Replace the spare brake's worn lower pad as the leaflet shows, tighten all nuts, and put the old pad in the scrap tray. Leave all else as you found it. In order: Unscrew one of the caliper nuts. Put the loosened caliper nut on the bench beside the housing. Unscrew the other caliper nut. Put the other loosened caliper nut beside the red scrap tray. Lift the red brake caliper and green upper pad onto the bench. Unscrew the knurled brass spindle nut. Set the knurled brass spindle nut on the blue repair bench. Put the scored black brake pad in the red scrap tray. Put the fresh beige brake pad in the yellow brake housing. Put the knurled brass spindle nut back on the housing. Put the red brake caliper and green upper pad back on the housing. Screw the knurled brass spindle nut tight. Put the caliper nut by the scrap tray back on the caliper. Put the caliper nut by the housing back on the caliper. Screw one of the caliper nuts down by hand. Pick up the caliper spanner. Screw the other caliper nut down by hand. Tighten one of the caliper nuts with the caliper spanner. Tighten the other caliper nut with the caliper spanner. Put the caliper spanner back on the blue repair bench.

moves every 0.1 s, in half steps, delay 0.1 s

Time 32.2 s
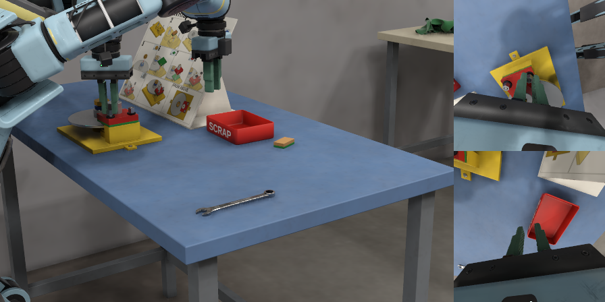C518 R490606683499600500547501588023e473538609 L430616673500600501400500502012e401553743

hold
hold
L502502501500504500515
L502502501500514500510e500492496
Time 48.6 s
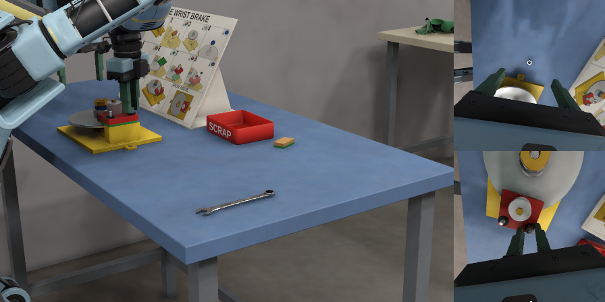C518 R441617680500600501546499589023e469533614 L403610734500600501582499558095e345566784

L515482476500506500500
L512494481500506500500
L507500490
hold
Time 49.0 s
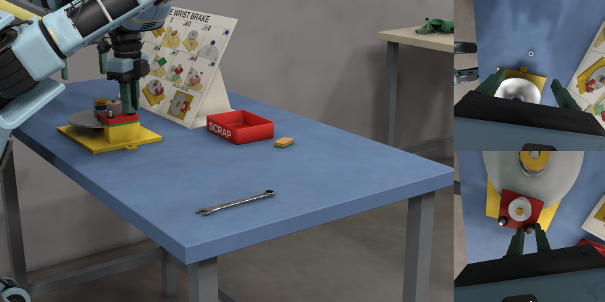C518 R441617680500600501546499589023e469533614 L406606729500600502585499553095e352562782

hold
R500500500502500501478 L500500500
hold
R500500500500500500500
hold
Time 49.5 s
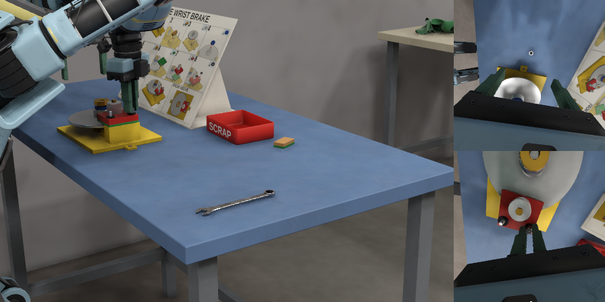C518 R441617680500600501546499589013e470533613 L406606729500600502585499553095e352562782

R500500500500492500500
R500500500500454500500
R500500500501412498500e507514499
R500500500501392498500
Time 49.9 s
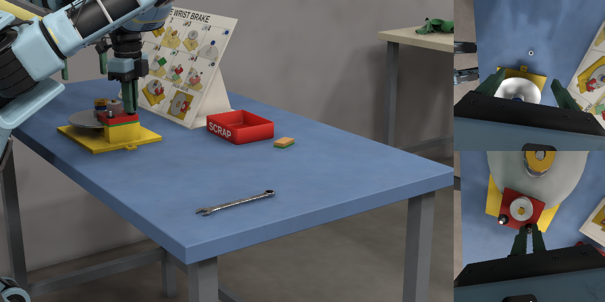C518 R441617680500600501525499597012e471535613 L406606729500600502585499553095e352562782

R499500502501388498500
R499500502501388498500
R499500502501388498500e508522501
R499500502501390498500
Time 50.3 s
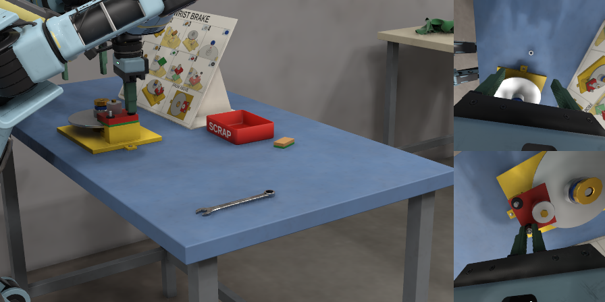C518 R441617680500600501453499588012e473540613 L406606729500600502585499553095e352562782

R499500502501390498500
R499500502501388498500e508518497
R499500502501388498500
R499500502501388498500
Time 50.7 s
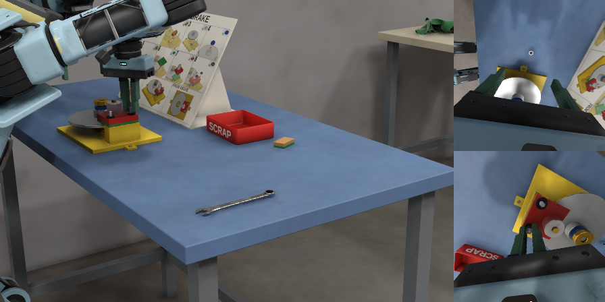C518 R441617680500600501403500525012e475544612 L406606729500600502585499553095e352562782

R499500502501390498500e506514496
R499500502501388498500
R499500502501388498500
R499500502501388498500e505516498
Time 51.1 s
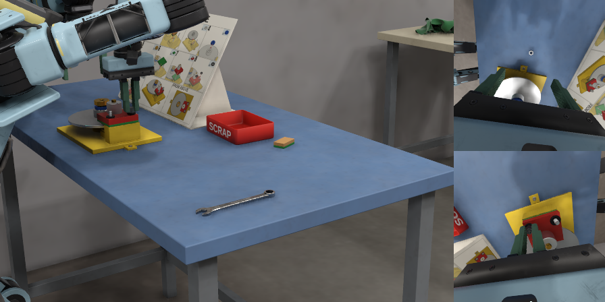C518 R441617680500600501416501445012e476548612 L406606729500600502585499553095e352562782

R499500502501388498500
R499500502501388498500
R499500502500388500500e502510501
R499500502500388500500
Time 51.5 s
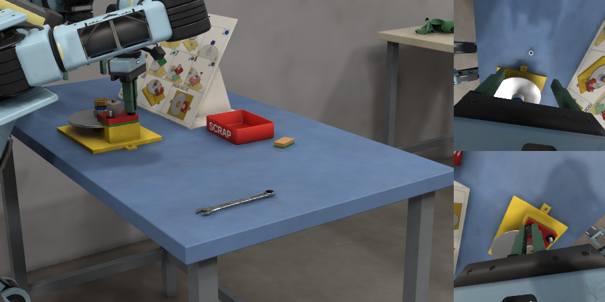C518 R441617680500600501485501401012e477552612 L406606729500600502585499553095e352562782

R499500502501388498500
R499500502501390498500
R499500502501388498500e502508501
R499500502501388498500
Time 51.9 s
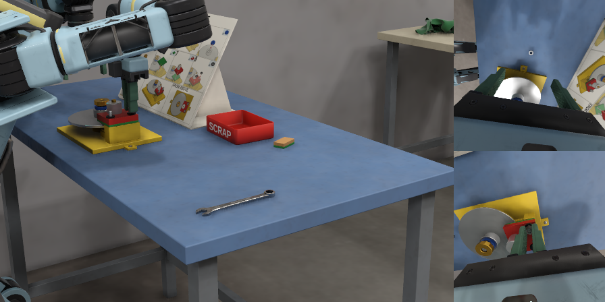C518 R441617680500600501563501422012e478555612 L406606729500600502585499553095e352563782

R499500502501390498500
R499500502500388500500
R499500502501394498500e502506501
R499500502501434498500
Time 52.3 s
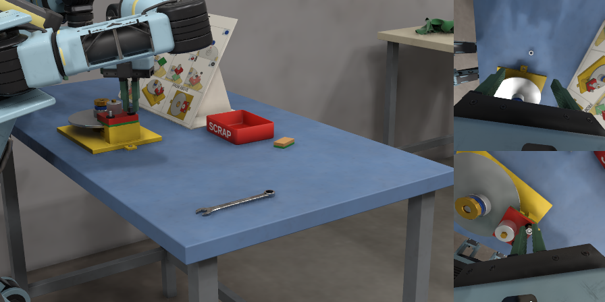C518 R441616680500600501600500495012e478558612 L406606729500600502585499553095e352563782

hold
hold
R499500502500500500500
hold
hold
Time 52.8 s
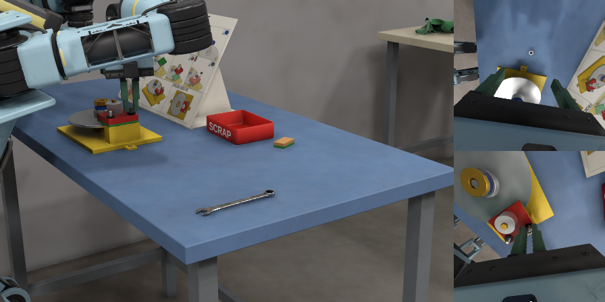C518 R441616680500600501597500524012e478558612 L406606729500600502585499553095e352563782

R499500502500506500515
R499500502500516500510
R500500500500554500500
R500500500499594502500
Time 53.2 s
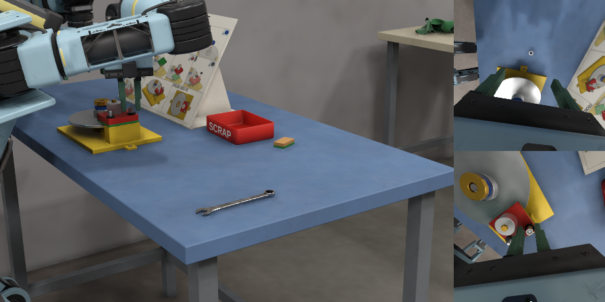C518 R441616680500600501599500515022e478558612 L406606729500600501585499553095e352563782

R500500500501612503500e498488499
R500500500502614501500
R501500498500616500500e496482498
R499502497499616502500
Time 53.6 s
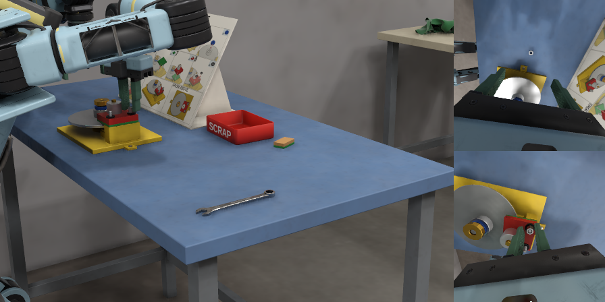C518 R441617680500600501570501429022e478555612 L406606729500600501585499553095e352563782

R500498500501616503500
R500498500501616503500e495484502
R500502500499614502500
R499500502500614500500
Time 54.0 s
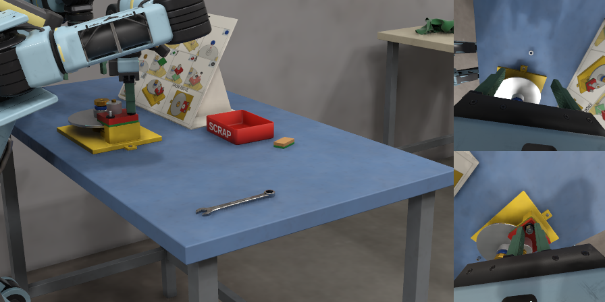C518 R441616680500600502502502400022e477553611 L406606729500600502585499553095e352563782

R500500500500616500500e495482502
R500500500501616503500
R500500500501616503500e493478501
R501500498499618502500
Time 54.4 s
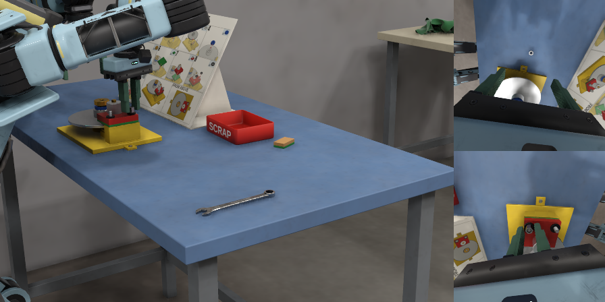C518 R441617680500600502425501434022e476549612 L406606729500600502585499553095e352562782

R500498500500614500500
R500500500500616500500
R500500500500616500500e493478501
R500500500501616503500
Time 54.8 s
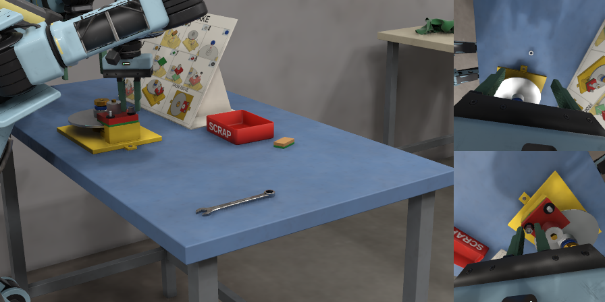C518 R441617680501600501403500525022e475544612 L406606729500600502585499553095e352562782

R500498500501616503500e490478502
R500500500499616502500
R500500500500616500500
R500500500500614500500e487472505
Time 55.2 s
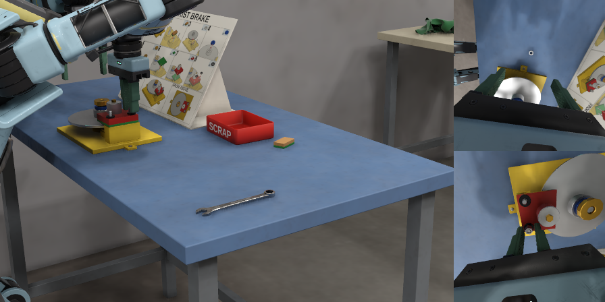C518 R441617680500600501457499590022e473539612 L406606729500600501585499553095e352562782

R500500500499614502500
R500500500499608502500
R500500500500568500500
hold
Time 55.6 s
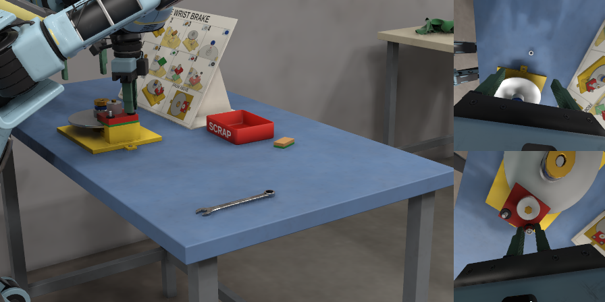C518 R441616680500600501526499596022e470535613 L406606729500600502585499553095e352562782

R500500500500504500500
hold
hold
R500500500500494500478
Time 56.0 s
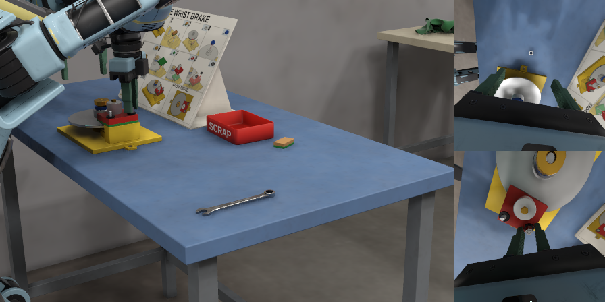C518 R441616680500600501528499596022e470535613 L406606729500600502585499553095e352562782

R500500500500484500500
R500500500500446500500e505510498
R502500501500406500500
R502500501501386498500
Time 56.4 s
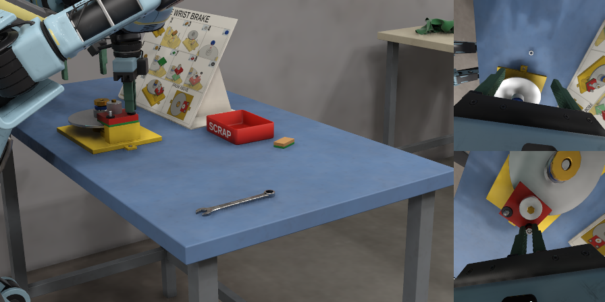C518 R441616680500600501500499600012e471536613 L406606729500600502585499553095e352562782

R502500501501384498500e510522498
R501500503501382498500
R501500503501382498500
R501500503501382498500e508518497
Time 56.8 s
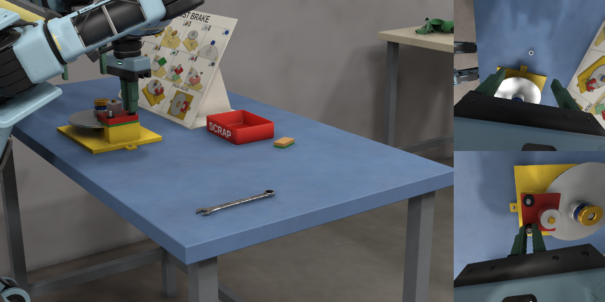C518 R441616680500600501423499564012e473541612 L406606729500600502585499553095e352562782

R501500503501382498500
R499500502501384498500
R499500502501382498500
R499500502501382498500e504516500
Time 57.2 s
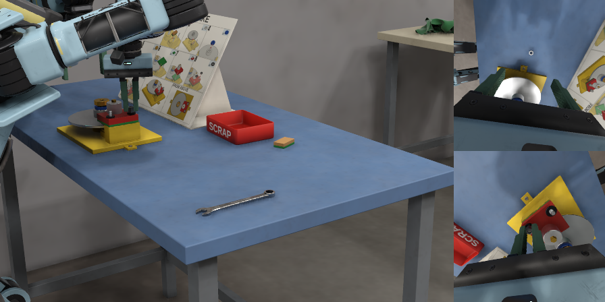C518 R441616680500600501402500482012e475546612 L406606729500600502585499553095e352562782

R498500504501382498500
R498500504501384498500
R498500504501382498500e504514500
R499500502501382498500
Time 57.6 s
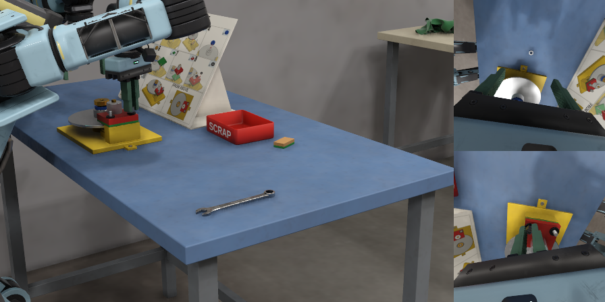C518 R441616680500600501452501412012e477550612 L406606729500600502585499553095e352563782

R499500502500384500500
R497500501500384500500e504516500
R497500501501380498500
R497500501501382498500e503512499
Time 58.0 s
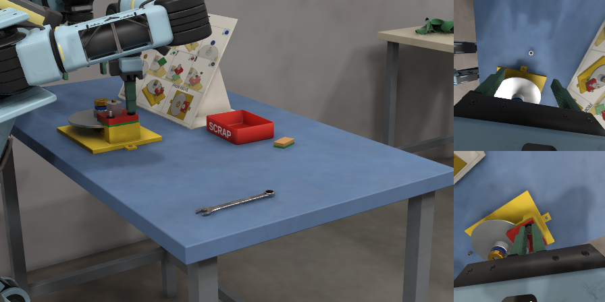C518 R441616680500600501537501407012e478553611 L406606729500600502585499553095e352562782

R497500501500382500500
R497500501500382500500e504512502
R497500501501382498500
R499500502501382498500e502510501
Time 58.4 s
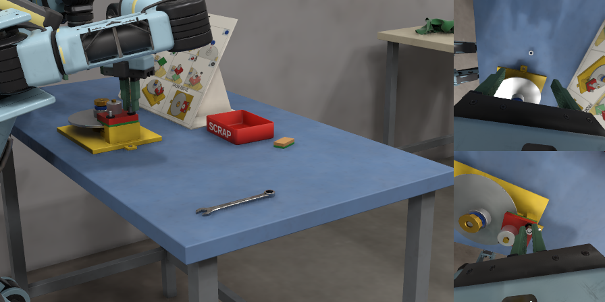C518 R441616680500600501595501469012e478556611 L406606729500600501585499553095e352562782

R499500502501390498500
R500500500501432498500
R500500500500474500500
hold
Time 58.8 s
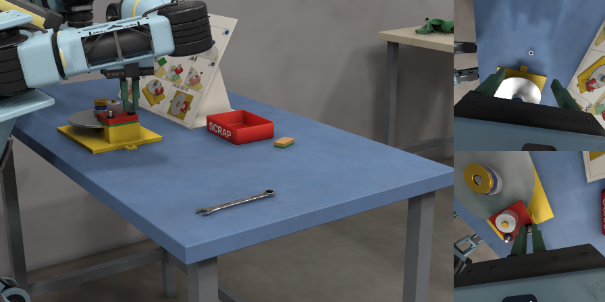C518 R441616680500600501595500532012e478559612 L406606729500600502585499553095e352562782

hold
R500500500500504500514
R500500500500516500510
R500500500500554500500e499488502
